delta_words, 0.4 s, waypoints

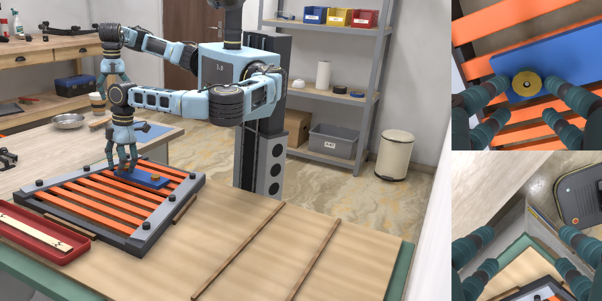R -391 390 1452, 0 100 0, 97 0 26, 60, tips 19 -38 131, 19 38 131, -19 37 131, -19 -38 131. L -291 515 1102, -8 100 -6, 65 0 -76, 32, tips 19 24 131, 19 -24 131, -19 -24 131, -19 24 131. Base. Camera 587, 2 38 93, 100 -4 0

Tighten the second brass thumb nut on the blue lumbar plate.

Rt500500500i500500501m500500500r500500500 L left 1 up 1 away 3 cw 9 close 25t500472488i500540480m500539481r500463482 B500500500
